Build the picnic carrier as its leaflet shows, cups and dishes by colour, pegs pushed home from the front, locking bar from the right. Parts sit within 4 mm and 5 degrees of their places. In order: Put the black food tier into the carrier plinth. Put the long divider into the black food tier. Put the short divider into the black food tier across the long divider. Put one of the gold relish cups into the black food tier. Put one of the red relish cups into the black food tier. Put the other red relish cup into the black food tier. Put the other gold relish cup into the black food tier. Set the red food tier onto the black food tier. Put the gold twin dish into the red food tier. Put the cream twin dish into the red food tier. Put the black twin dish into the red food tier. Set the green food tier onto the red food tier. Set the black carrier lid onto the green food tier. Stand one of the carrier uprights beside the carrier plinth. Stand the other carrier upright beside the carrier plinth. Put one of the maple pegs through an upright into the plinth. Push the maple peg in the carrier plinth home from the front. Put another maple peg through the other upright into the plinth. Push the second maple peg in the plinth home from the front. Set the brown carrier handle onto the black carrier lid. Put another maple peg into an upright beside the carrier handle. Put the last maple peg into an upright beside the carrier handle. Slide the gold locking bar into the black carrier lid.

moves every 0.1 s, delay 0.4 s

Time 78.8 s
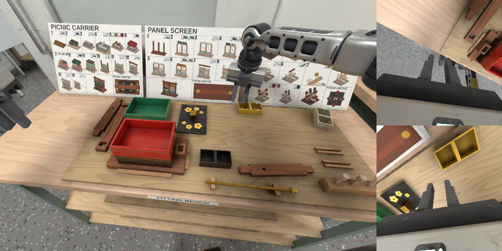C546 R555589371499600500595501469024e589525308 L403563313500600500598500518024e377519247 E490546

R504501503
hold
hold
R500506499
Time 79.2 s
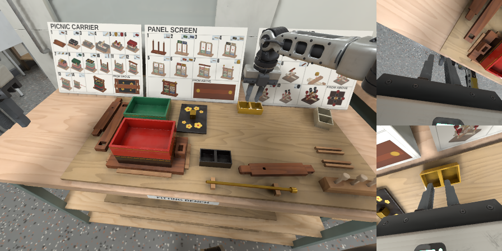C546 R565592375499600500599501487024e590528307 L403563313500600500598500518024e377519247 E490546

R500512499
R500519500
R500522500
R500519500
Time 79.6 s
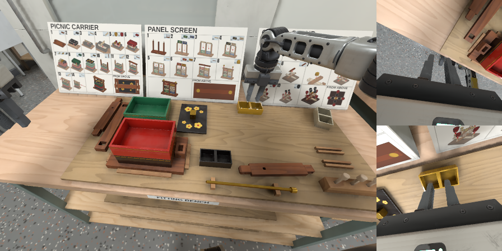C546 R566592376500600500599500488024e589528308 L403563313500600500598500518024e377519247 E490546

R500512500
R500506500
R500502500500500500476
R500501500
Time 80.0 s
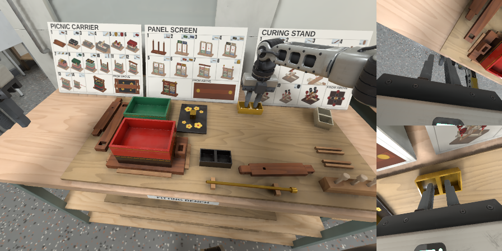C546 R566601375500600500599500488024e588531308 L403563313500600500598500518024e377519247 E490546

hold
hold
hold
hold
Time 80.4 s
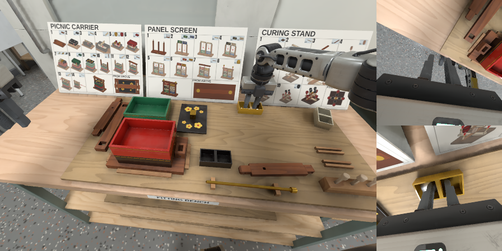C546 R566603375500600500599500488024e588533308 L403563313500600500598500518024e377519247 E490546

hold
hold
R500498500
R500493500
